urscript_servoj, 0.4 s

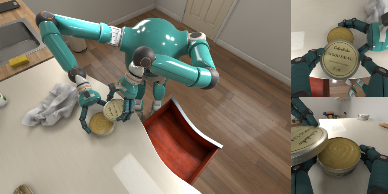R joints -39 123 50 120 -149 8 -12, 539 -215 1131, 77 53 -35, 58 -81 6, 102, tips 0 -61 145, 12 57 147, -12 57 147. L joints 112 25 -49 83 -103 87 -61, 499 -154 1187, 38 -43 -82, -80 -60 -5, 91, tips 0 58 146, 12 -45 147, -12 -55 147. Torso joints 461. Camera 754 -46 1695, -53 1 -85, -4 100 4
servoj([-0.6793, 2.1408, 0.8762, 2.0909, -2.6024, 0.1380, -0.2175]) # right
rq_move(50) # right
set_thumb([0.000, -0.061, 0.145]) # right
set_index([0.012, 0.057, 0.147]) # right
set_middle([-0.012, 0.057, 0.147]) # right
servoj([1.9605, 0.4290, -0.8596, 1.4537, -1.8015, 1.5134, -1.0718]) # left
rq_move(71) # left
set_thumb([0.000, 0.058, 0.146]) # left
set_index([0.012, -0.045, 0.147]) # left
set_middle([-0.012, -0.055, 0.147]) # left
set_torso([0.461])

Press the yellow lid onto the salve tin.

servoj([-0.6801, 2.1406, 0.8763, 2.0906, -2.6021, 0.1377, -0.2176]) # right
rq_move(28) # right
set_thumb([0.000, -0.065, 0.145]) # right
set_index([0.012, 0.064, 0.147]) # right
set_middle([-0.012, 0.064, 0.147]) # right
rq_move(102) # left
set_thumb([0.000, 0.047, 0.147]) # left
set_index([0.012, -0.034, 0.146]) # left
set_middle([-0.012, -0.045, 0.147]) # left
